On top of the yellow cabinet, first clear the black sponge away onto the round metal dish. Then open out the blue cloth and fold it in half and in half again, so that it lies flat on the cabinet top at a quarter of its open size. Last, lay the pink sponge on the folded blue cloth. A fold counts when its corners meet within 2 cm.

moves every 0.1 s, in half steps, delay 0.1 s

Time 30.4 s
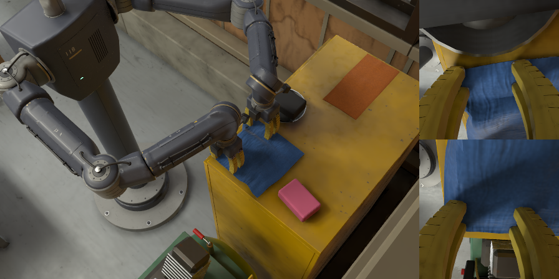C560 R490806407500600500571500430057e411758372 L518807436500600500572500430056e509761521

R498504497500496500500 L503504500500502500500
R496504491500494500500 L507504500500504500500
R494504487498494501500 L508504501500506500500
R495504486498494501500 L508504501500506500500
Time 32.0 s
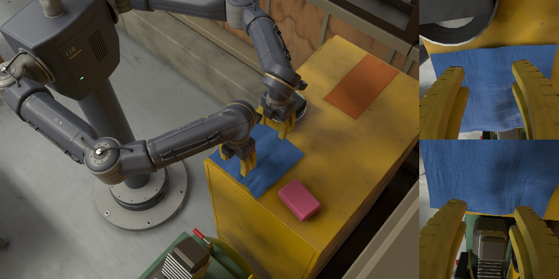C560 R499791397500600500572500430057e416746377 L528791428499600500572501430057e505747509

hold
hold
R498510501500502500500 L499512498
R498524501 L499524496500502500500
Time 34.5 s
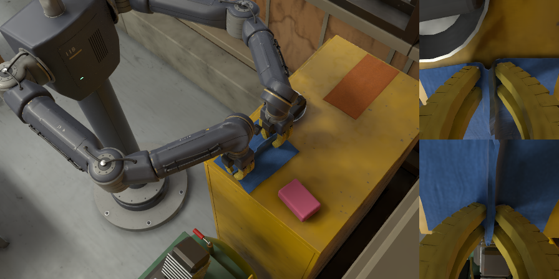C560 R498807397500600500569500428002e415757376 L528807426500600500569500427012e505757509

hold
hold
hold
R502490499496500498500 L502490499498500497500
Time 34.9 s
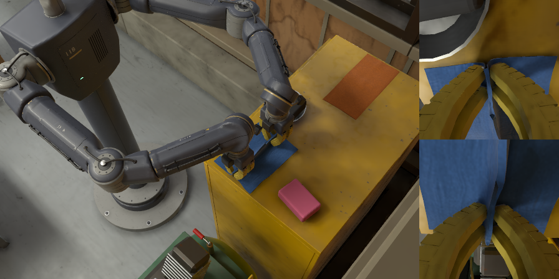C560 R498807397500600500569500428002e415757376 L528807426500600500569500428002e505757509

R502476499494500495500 L500476497493500493500
R504454502489500488500 L500452497486500488500e509494526
R505436504483500483500 L500436500481500484500
R506424508475500479500 L502424506477500477500
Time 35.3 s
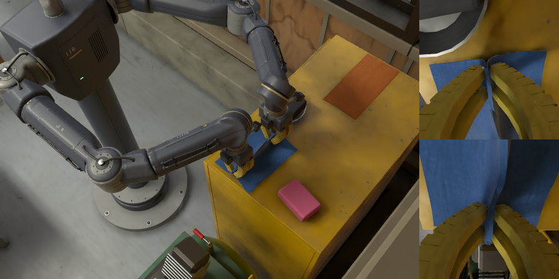C560 R499802397505600496569494428002e414754375 L528802425505600495569493428002e506756511

R505420514471500474500 L505420514471500474500
R504424519470500472500e488444494 L505424521470500472500
R505432521471500474500e490442500 L506434523471500474500
R503450518479500481500e495452503 L504452517479500481500
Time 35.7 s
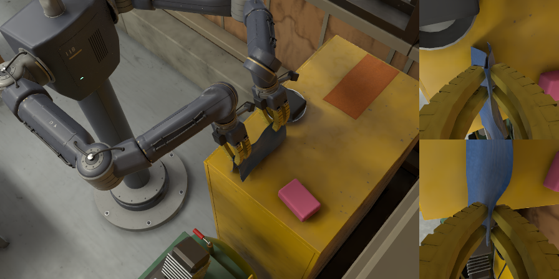C560 R500786400523595477565467432002e411743373 L529786428523594477565467432002e510754524

R501470512486500488500e495466503 L504470512486500488500
R501488504e497482502 L501488504
hold
hold
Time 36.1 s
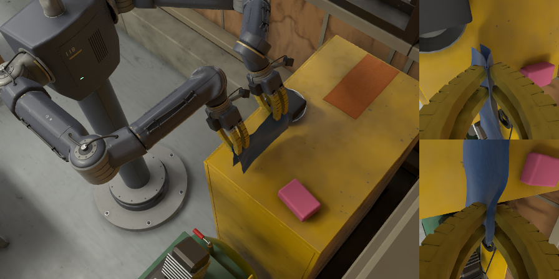C560 R500778403532588466561453436002e410735374 L529778431533588466561453436002e511755532

hold
hold
hold
hold
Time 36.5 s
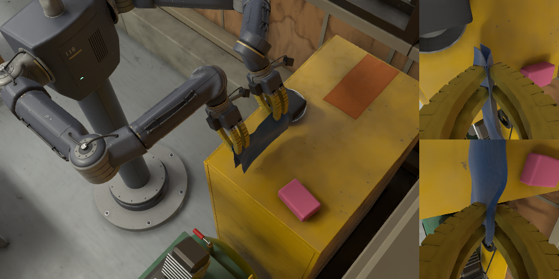C560 R500778403532588466561453436002e411735374 L529778431532588466561453436002e511755532

L500498500
hold
R502500499500498500500 L502500499500502500500
R504500499499494498500 L504502499500506500500
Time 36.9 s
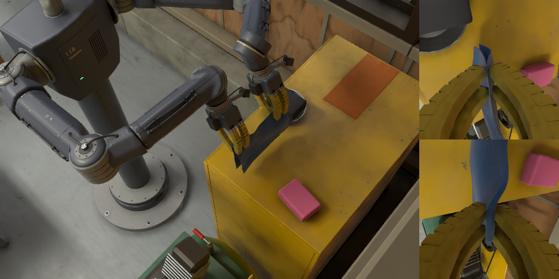C560 R500778403532589466561453436002e411735374 L529778431532588466561453436002e511754532

R508500501499488498500 L507502500500512500500
R515500504500478500500 L512500499500522500500
R521502502500470500500 L513502498498530501500
R527502503500464500500 L518502497498536501500
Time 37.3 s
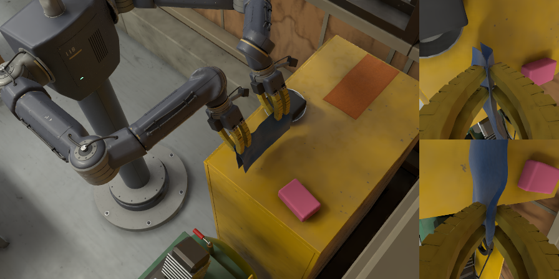C560 R502778403535588469566453442002e410736373 L531778430529588464555453431002e511755533

R526502506500460500500 L518502497500540500500
R527502507500460500500 L518500497499540498500
R526502506502460499500 L515502497499540498500
R529502509502460499500 L515502497500540500500
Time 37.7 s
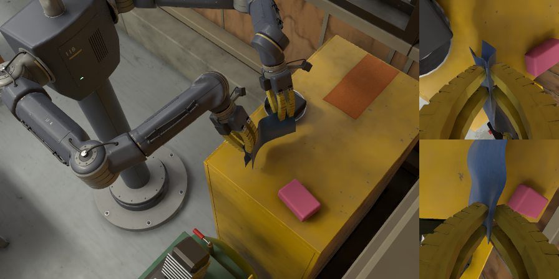C560 R507779404542588479580453462002e410740372 L534779430518588457534453418002e511757535

R529502509500460500500 L514502495500540500500
R530502511500460500500 L514502495500538500500
R531502512500460497500 L512502496500538500500
R530504515500460497500 L508500494500540500500
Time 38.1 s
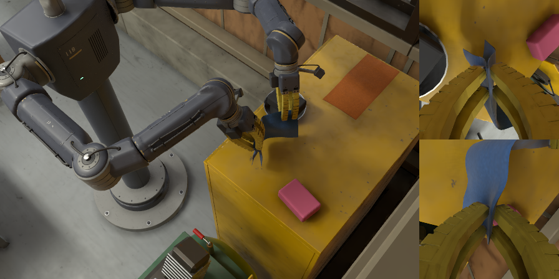C560 R513779406546589493588454487002e411743372 L537779429505588454510453412002e511756534

R530502515500460500500 L508500494499540498500
R530500518500460500500 L508502494499540498500
R530500518500460497500 L505502494500540500500
R531502520502460496500 L503500493502540499500
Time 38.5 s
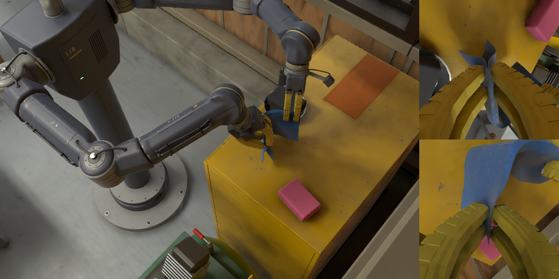C560 R520779409546589507588453512002e414745375 L539780428492588454484453413002e511754530

R531502520503462493500 L501498494505538497500
R531502522503462490500 L502498496508538494500
R528502522503464490500 L501498494511538495500
R526502519503466490500 L501498494509534496500
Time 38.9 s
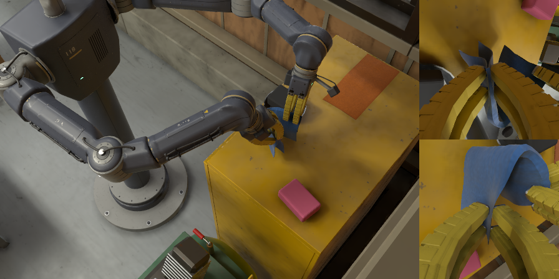C560 R526780414546586521579450535002e418748380 L540779427481590461459456420002e509748522

R523502518504470492500 L499498496507528495500
R515502511504478495500 L499498498505520497500
R509500509502488496500 L499498498505512497500
L500500500503506498500
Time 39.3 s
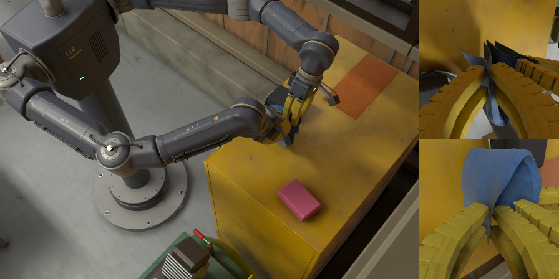C560 R531780417544583533567445550002e422750385 L539779426476592470442461428002e506743513

L500500500
hold
hold
hold
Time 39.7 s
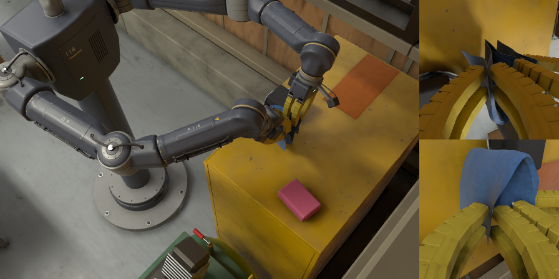C560 R531780418544583534566444551002e422750385 L540779426476593472440463429002e506742512

R499506498502500496500 L499504498502500499500
R498516497507500493500 L498510497505500494500
R494530492511500485500 L491518491512500489500
R487536489515500480500 L486522488517500486500
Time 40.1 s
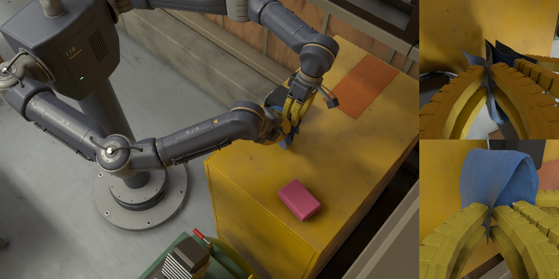C560 R531782417547581536564441549002e420753383 L539780426478594473440465428002e505742512

R477536477515500480500 L479524481518500484500
R469532470514498482500 L474522474517500486500
R464530467513498484500 L468522469515502487500
R463530465511500487500 L465518468512500489500
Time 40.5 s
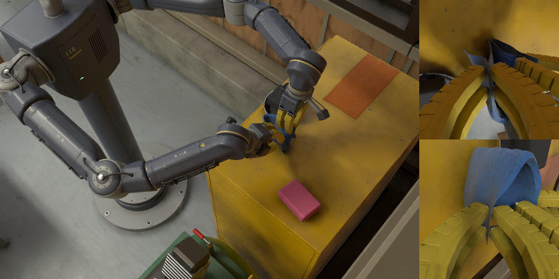C560 R527789413557570543555429543002e411768373 L535785422488598485437480425002e503741506

R463530465507500493500 L463516465511500492500
R464530467 L464514467510500493500
R464532467 L463514465508500494500
R465532468 L464512467507500495500
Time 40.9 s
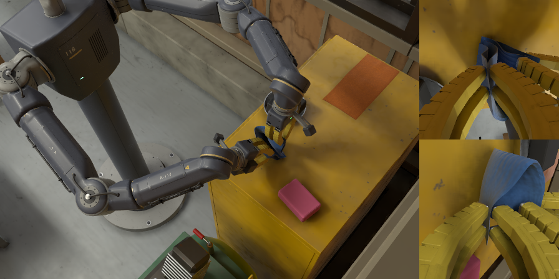C560 R519795406561564547551423539002e400777365 L528788415494600493436491424002e500740498

R469532470 L468510469507500495500e483506466
R472526471 L470508472505500494500
R477522477 L474506477505502494500
R481518484 L480504482
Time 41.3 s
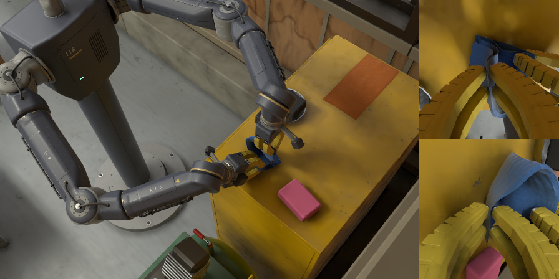C560 R512801400561564547551423539002e393782361 L521791408498600498436497423002e496741491

R490510493 L489504488502500499500
L498502497
hold
hold
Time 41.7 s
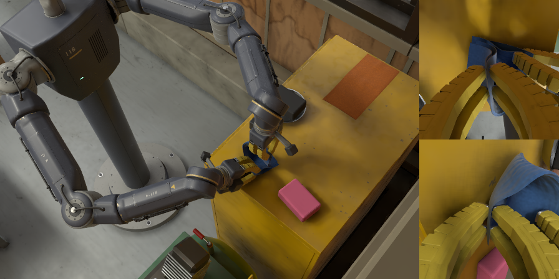C560 R510804397561564547551423539002e390783359 L518791405500600500435500424002e494740488

R500496500500500500515
R500492500
R500492500
hold
hold
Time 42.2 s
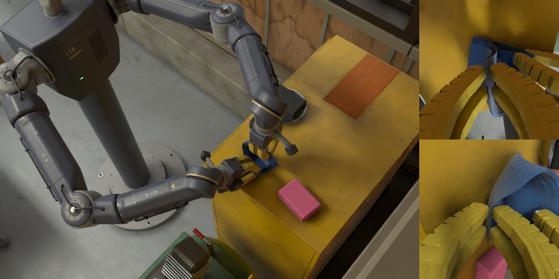C560 R510803397561564547551423539002e390783359 L518791405500600500435500424002e494740488

hold
hold
hold
hold
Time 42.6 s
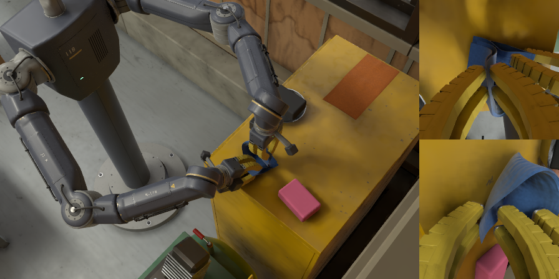C560 R510802397561564547551423539017e390783359 L518791405500600500435500424002e494740488

R493492493
R484482487
R471468476
R461456469498500501508 L500500500502500499500
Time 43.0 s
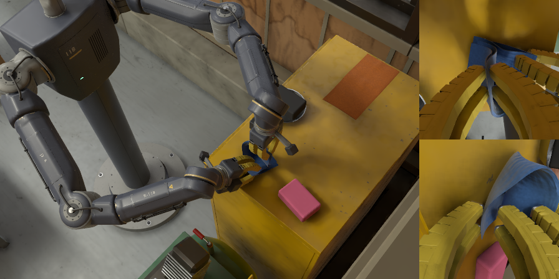C560 R508801396561564547551423539017e389782358 L518791405500600500435500424002e494740488

R456444455498500504500 L499502498503502498500
R456434448496498508518 L495502496505504494500
R458426444494498512500 L494504495512508489500
R457424440492500513511 L493506493516512484500
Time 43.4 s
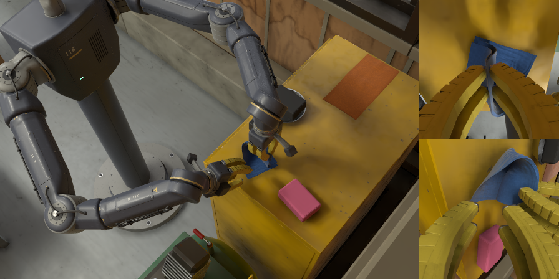C560 R500790388559566546553425541035e382774352 L518792405502600502435502424002e494740487

R454430435492500513500 L490506490520516481500
R450440430492498513514 L490508490521518478500
R445458423490498517500 L487510489523518477500
R441476417486498522519 L489510491521518475500
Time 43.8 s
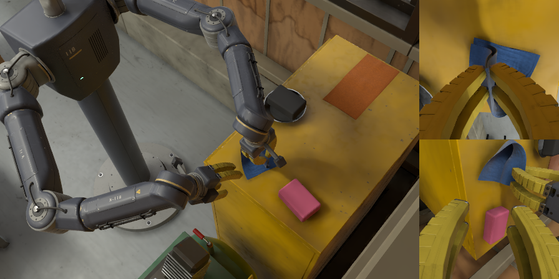C560 R490775374553574542559433545057e377759348 L516793403516598514429521433002e487737479

R440492415485498523500 L489510488520520473500
R439500414486500522518 L490512490519520474500
R442506421488500521500 L491512491517518476500
R449506428488500518507 L493510493515516480500
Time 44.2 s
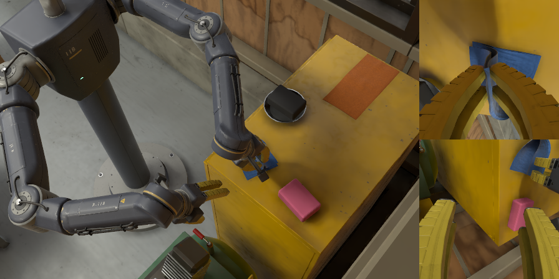C560 R478772356540585535567447551085e372747346 L514795401536590524426543448002e481735472

R464504449490498514500 L494506495510512486500
R477504467494500509500 L496504498506506491500
R491502487496500505500 L499502498
R497502495
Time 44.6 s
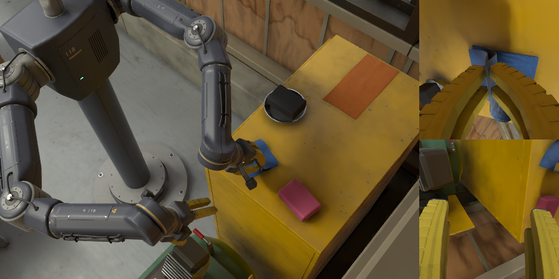C560 R469773345532590530572457554093e369742346 L513797400548583528428555458002e478735469

hold
hold
L500502500500502497500
L497506500503504493500
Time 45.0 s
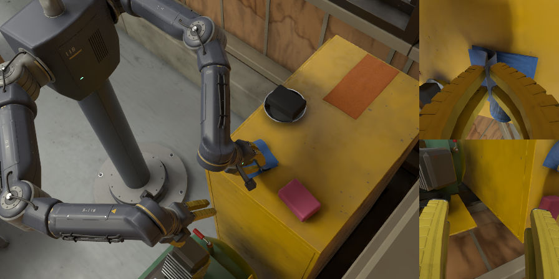C560 R469773344531591529572458555093e369742346 L513797400548583528428556458002e477735468

L493510497506506491500
L492514496508508487500
L492516496508506487500
L492516496505506489500
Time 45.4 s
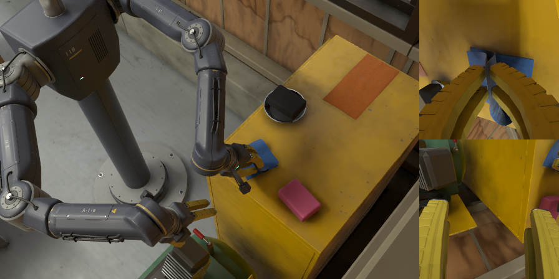C560 R469773344531591529572458555093e369742346 L512800399556578529431563464002e476735467

L493516497503504493500
L494516499502500496500
hold
L499504498
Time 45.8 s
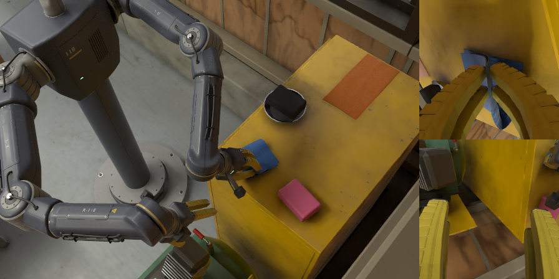C560 R469773344531591529572458555093e369742346 L510803399560574530433567467002e474737465

hold
hold
L500494500500502500516
L500488500
L500490500500500500500
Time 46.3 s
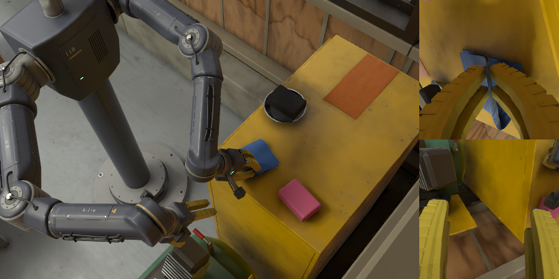C560 R469773344531591529572458555093e369742346 L510803399560574530433567467002e474737465

hold
hold
hold
hold
hold
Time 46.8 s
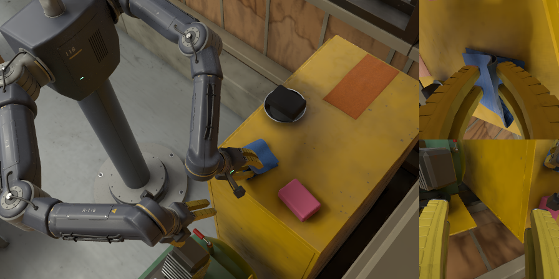C560 R469773344531591529572458555093e369742346 L510801399560574530433567467018e474736465

L492490496
L483480493
L471462491
L468456493498500504509e493472500
L480466509491500521500e529478534
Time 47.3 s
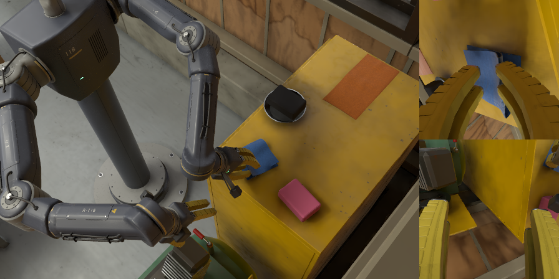C560 R469773344531591529572458555093e369742346 L507797398560574530433567467018e472733464

L499486530483500539520e569492569
L514494547478498548500
L514498551474498550526
L514498554474500553500
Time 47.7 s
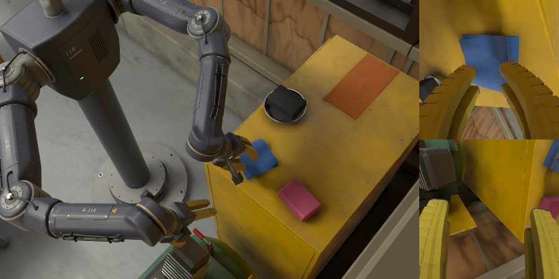C560 R469773344531591529572458555093e369742346 L505792402542588521421547461035e483730476

L515500553476500552507
L514508547478500545500
L510518535483500534500
L507534520491500521500
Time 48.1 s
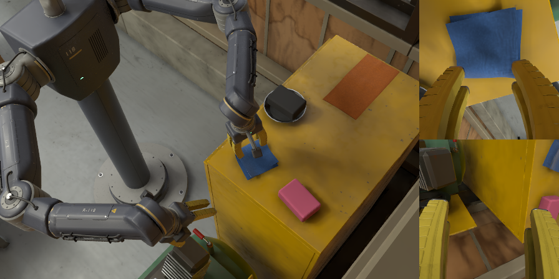C560 R469773344531591529572458555093e369742346 L508792413509600504411510456057e498737496

L503546505
L502548496
L504540492
L504532492
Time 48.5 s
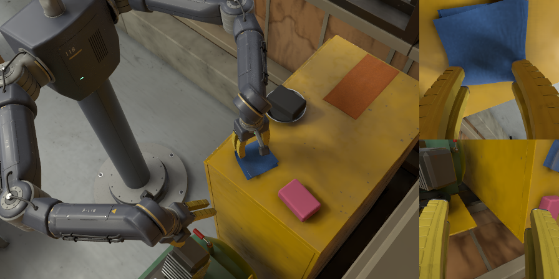C560 R469773344531591529572458555093e369742346 L509801415499600500410499456057e502745501

L503524493
L502514496
hold
hold
